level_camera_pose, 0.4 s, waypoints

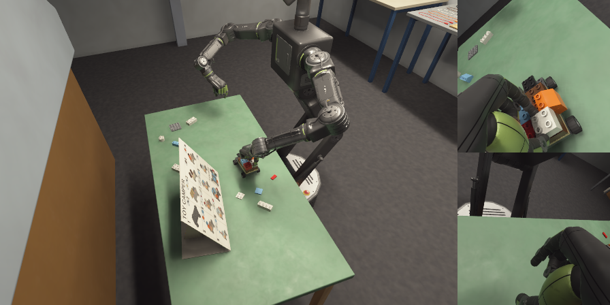R -94 898 1429, -1 100 0, 90 1 -43, 26, tips 15 19 125, 15 75 125, 6 44 74, -10 40 66, -22 39 60. L 64 949 910, 1 100 1, 41 0 -91, 14, tips 17 -27 124, 16 -67 125, 7 -45 62, -10 -43 56, -22 -42 51. Base. Camera 1773, -3 69 72, 100 5 0
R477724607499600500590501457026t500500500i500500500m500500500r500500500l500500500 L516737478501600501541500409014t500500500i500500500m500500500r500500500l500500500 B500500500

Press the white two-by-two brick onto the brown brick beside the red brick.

R477724607500600500590501457026 L516738478500600500541500409000t502477492i503524492l501500500
